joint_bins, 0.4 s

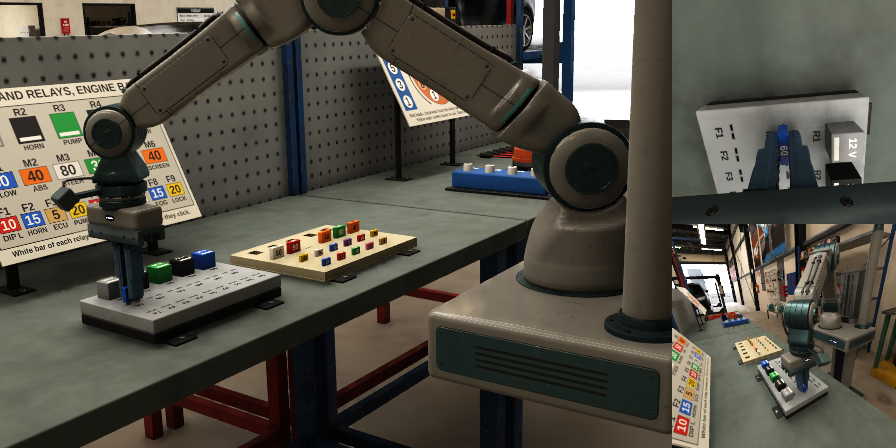R joints -33 48 0 75 1 57 -56, 577 340 912, -1 0 -100, 100 -2 -1, 8. Torso joints 525. Base. Camera -342 1062 1247, 59 -78 -22, -80 -60 -4

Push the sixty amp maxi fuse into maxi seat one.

127 130 127 128 127 126 129 11 128 128 128 128
